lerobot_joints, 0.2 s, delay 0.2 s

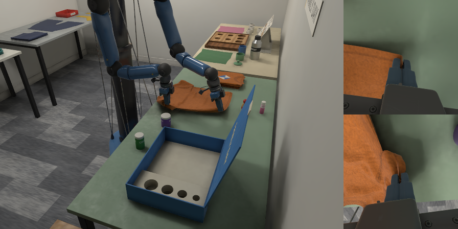R joints -26 1 102 8 -103 5, 393 -31 80, -5 12 -99, 38 -91 -13, 4. L joints -8 24 65 -8 -70 31, 645 170 53, 33 9 -94, 37 -93 4, 5. Torso joints 741. Base. Camera 1386 -949 881, -60 58 -55, 70 72 -1
{"right_j1.pos": -25.8, "right_j2.pos": 1.1, "right_j3.pos": 102.4, "right_j4.pos": 7.9, "right_j5.pos": -103.0, "right_j6.pos": 5.0, "right_grip.pos": 4, "left_j1.pos": -7.8, "left_j2.pos": 23.5, "left_j3.pos": 65.1, "left_j4.pos": -8.4, "left_j5.pos": -70.1, "left_j6.pos": 31.2, "left_grip.pos": 5, "t1.pos": 741.4, "forward.pos": 0.0, "left.pos": 0.0, "turn_left.pos": 0.0}

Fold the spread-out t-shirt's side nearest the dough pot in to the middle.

{"right_j1.pos": -26.9, "right_j2.pos": 1.8, "right_j3.pos": 107.0, "right_j4.pos": 16.1, "right_j5.pos": -107.1, "right_j6.pos": 6.2, "right_grip.pos": 6, "left_j1.pos": -4.6, "left_j2.pos": 20.5, "left_j3.pos": 73.3, "left_j4.pos": -4.5, "left_j5.pos": -73.5, "left_j6.pos": 28.5, "left_grip.pos": 7, "t1.pos": 741.4, "forward.pos": -0.1, "left.pos": -0.1, "turn_left.pos": 0.0}
